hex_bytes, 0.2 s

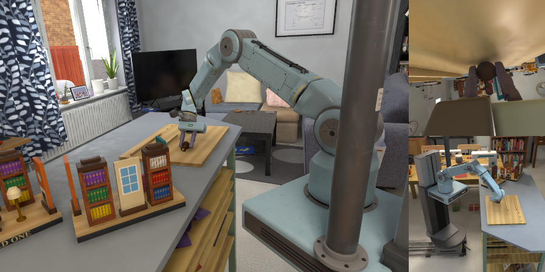R -98 361 993, -21 77 -60, 95 0 -33, 30. Camera 393, -1 32 95, 100 4 0

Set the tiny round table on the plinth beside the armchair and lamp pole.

8038047FF7EF7FF7EBA63
